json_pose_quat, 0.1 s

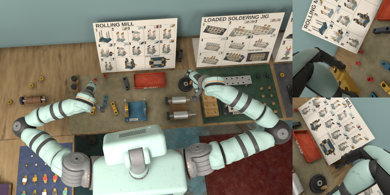R 419 -266 268, -1 0 -100, 94 34 -1, 81, tips 13 -10 103, 18 89 104, 3 90 105. L 436 201 198, 4 23 -97, -97 23 1, 59, tips 11 -5 105, 18 -70 108, 3 -83 105. Base. Camera 2 -17 1364, 32 -3 -95, -9 -100 1
{"right": {"position": [0.419, -0.266, 0.268], "rotation": [0.005, -0.575, -0.818, 0.003], "gripper": 0.081, "thumb": [0.013, -0.010, 0.103], "index": [0.018, 0.089, 0.104], "middle": [0.003, 0.090, 0.105]}, "left": {"position": [0.436, 0.201, 0.198], "rotation": [0.088, -0.615, 0.780, 0.077], "gripper": 0.059, "thumb": [0.011, -0.005, 0.105], "index": [0.018, -0.070, 0.108], "middle": [0.003, -0.083, 0.105]}, "base": [0.000, 0.000, 0.000]}

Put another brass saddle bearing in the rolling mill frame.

{"right": {"position": [0.409, -0.266, 0.272], "rotation": [0.000, -0.575, -0.818, 0.001]}, "left": {"position": [0.426, 0.201, 0.203], "rotation": [0.093, -0.616, 0.779, 0.074], "gripper": 0.044, "thumb": [0.013, -0.029, 0.102], "index": [0.015, -0.070, 0.107], "middle": [0.005, -0.063, 0.104]}, "base": [-0.044, 0.003, -0.002]}
